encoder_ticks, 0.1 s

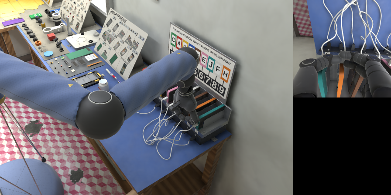R joints 87 69 -95 91 -71 -4 21, 778 -613 111, 20 4 -98, 0 100 4, 0, tips 0 -11 158, 15 2 156, -15 15 163. Torso joints 705. Base. Camera 107 -1206 1001, 45 60 -66, 81 -59 1
3043,2839,964,3086,1241,2007,2291,0,0,-11,158,15,2,156,-15,15,163,705,0,0,2048

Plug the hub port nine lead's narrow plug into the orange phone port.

3046,2834,961,3091,1231,1989,2298,6,0,-16,158,15,9,157,-15,21,163,704,0,0,2048
